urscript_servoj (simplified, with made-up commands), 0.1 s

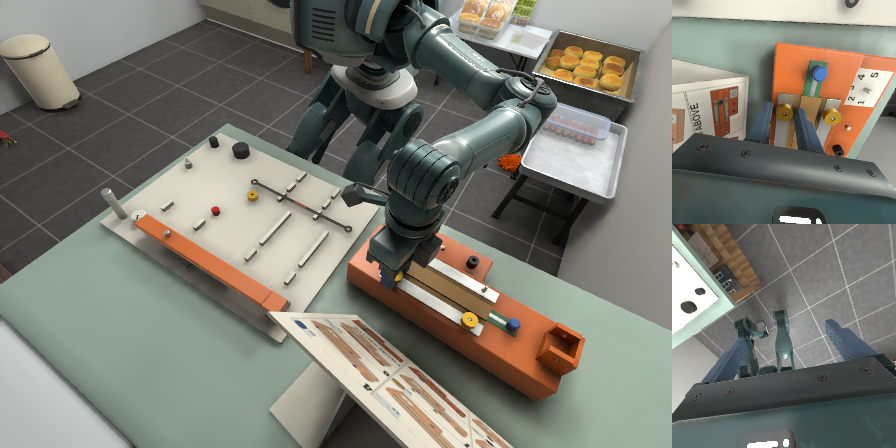R joints 147 49 -115 110 -50 97 -124, 357 -214 268, 0 0 -100, 0 -100 0, 110. L joints 56 84 -44 82 -96 101 94, 390 576 83, 0 1 -100, -99 -13 0, 32. Torso joints 253. Base. Camera 649 726 561, -41 -46 -79, -77 64 2
right: servoj([2.5598, 0.8489, -2.0106, 1.9197, -0.8790, 1.6955, -2.1717])
right: rq_move(0)
left: servoj([0.9759, 1.4616, -0.7666, 1.4362, -1.6766, 1.7700, 1.6414])
left: rq_move(182)
set_torso([0.253])
set_base([0.000, 0.000, 0.0000])

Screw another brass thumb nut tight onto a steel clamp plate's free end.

left: servoj([0.9645, 1.4600, -0.7527, 1.4328, -1.6795, 1.7709, 2.1439])
set_base([0.000, 0.000, -0.0002])
